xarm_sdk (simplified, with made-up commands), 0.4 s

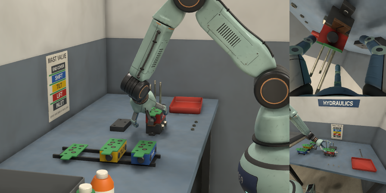R 287 -372 84, -31 -78 -55, 91 -40 5, 121, tips 0 -68 147, 59 34 146, -59 34 147. Base. Camera 583 1232 505, -17 -96 -22, -98 17 0
arm.set_servo_cartesian([286.5, -372.4, 84.2, 175.2, 56.8, 62.3])
arm.set_gripper_position(721)
arm.move_thumb(0.0, -68.5, 146.8)
arm.move_index(59.3, 34.1, 146.5)
arm.move_middle(-58.9, 33.9, 146.8)
base.move(0.0, 0.0, 0.0)

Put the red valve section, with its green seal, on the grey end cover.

arm.set_servo_cartesian([275.3, -399.7, 65.5, 175.1, 56.7, 62.4])
arm.set_gripper_position(723)
arm.move_thumb(0.0, -68.6, 146.7)
arm.move_index(59.4, 33.7, 146.3)
arm.move_middle(-59.1, 33.9, 146.7)
base.move(-0.1, 0.1, 0.0)
